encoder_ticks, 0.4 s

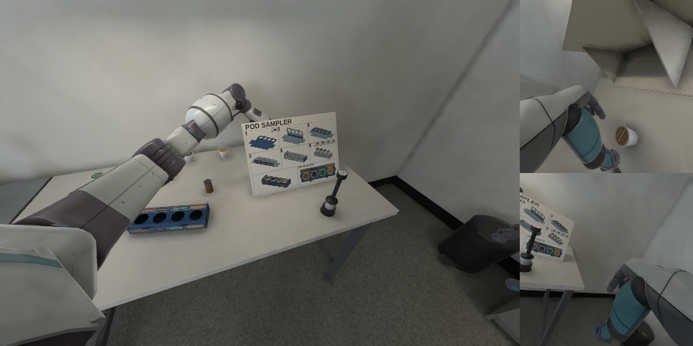R joints 50 92 -29 133 41 -33 58, 634 -339 168, 35 17 -92, 91 19 38, 49, tips 22 11 153, 22 105 155, 9 54 93. L joints 94 40 -37 53 83 -73 -81, 964 453 104, 36 10 -93, -32 95 -2, 49, tips 21 -11 153, 21 -105 154, 8 -54 93. Torso joints 387. Base. Head 30 40. Camera 225 42 546, 66 38 -64, 50 -87 0
2620,3090,1715,3561,2516,1674,2706,49,22,11,153,22,105,155,9,54,93,3113,2508,1632,2652,2997,1219,1123,49,21,-11,153,21,-105,154,8,-54,93,387,0,0,2048,2388,2503

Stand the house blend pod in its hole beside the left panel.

2621,3095,1714,3563,2515,1678,2711,49,22,11,153,22,105,155,9,54,93,3089,2494,1618,2621,3009,1261,1087,46,21,-14,153,21,-102,154,8,-54,94,386,0,0,2048,2388,2503
